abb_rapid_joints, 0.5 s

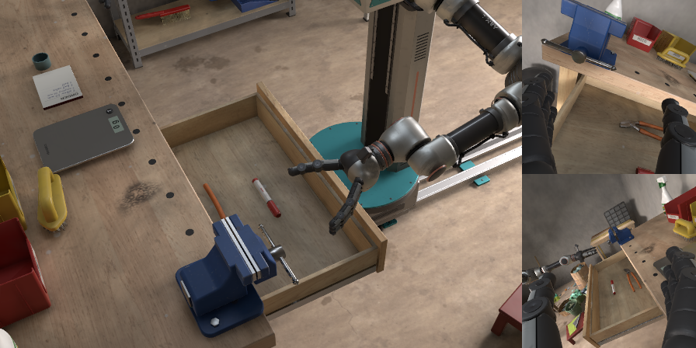R joints 51 29 -20 95 112 -69 73, 657 -113 417, 10 99 -7, 91 -12 -40, 126, tips 0 -75 145, 23 74 147, 0 74 147, -23 74 147. L joints -45 58 37 106 -100 7 -90, 517 588 224, 97 4 -22, 10 -96 26, 126, tips 0 75 145, 23 -74 147, 0 -74 147, -23 -74 147. Torso joints 655. Base. Camera 955 1357 1255, -26 -63 -73, -89 45 -6
T_ROB_R: MoveAbsJ [51.4,29.3,-20.1,95.0,112.1,-69.2,72.6], vmax, fine, tool0;
T_ROB_R: g_MoveTo 126.1;
T_ROB_R: Set_thumb [0.0,-75.3,145.1];
T_ROB_R: Set_index [23.0,73.6,146.7];
T_ROB_R: Set_middle [0.0,73.6,146.7];
T_ROB_R: Set_ring [-23.0,73.6,146.7];
T_ROB_L: MoveAbsJ [-45.0,57.8,36.7,105.7,-99.9,7.2,-89.6], vmax, fine, tool0;
T_ROB_L: g_MoveTo 126.1;
T_ROB_L: Set_thumb [0.0,75.3,145.3];
T_ROB_L: Set_index [23.0,-74.2,146.9];
T_ROB_L: Set_middle [0.0,-73.7,146.9];
T_ROB_L: Set_ring [-23.0,-73.7,147.1];
Set_torso [654.8];
Set_base [0.0,0.0,0.0];

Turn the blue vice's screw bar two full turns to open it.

T_ROB_R: MoveAbsJ [51.4,29.3,-20.1,95.1,112.1,-69.2,72.6], vmax, fine, tool0;
T_ROB_L: MoveAbsJ [-25.0,63.1,35.0,100.3,-131.0,37.9,-68.4], vmax, fine, tool0;
T_ROB_L: Set_thumb [0.0,75.5,145.2];
T_ROB_L: Set_index [23.0,-74.1,147.0];
T_ROB_L: Set_middle [0.0,-73.6,146.9];
T_ROB_L: Set_ring [-23.0,-74.5,147.7];
Set_base [0.1,0.1,0.0];
